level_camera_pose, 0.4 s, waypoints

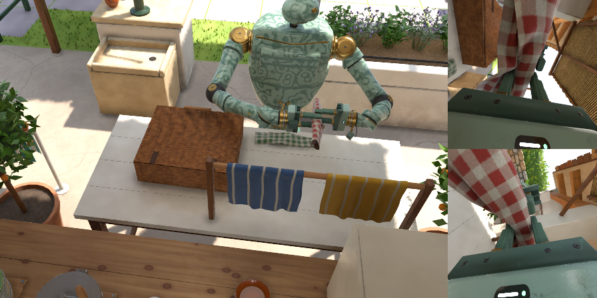R 373 1140 1219, 99 -1 -13, -1 -100 0, 35. L 377 1139 1251, -99 -1 14, 1 -100 0, 32. Base. Camera 1474, 0 73 68, 100 0 0
R593785555599499487499400500035 L594785563401499514501400500032 B500500500

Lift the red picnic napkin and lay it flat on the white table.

R593785555599498487498400499031 L594785563401499514501400500060
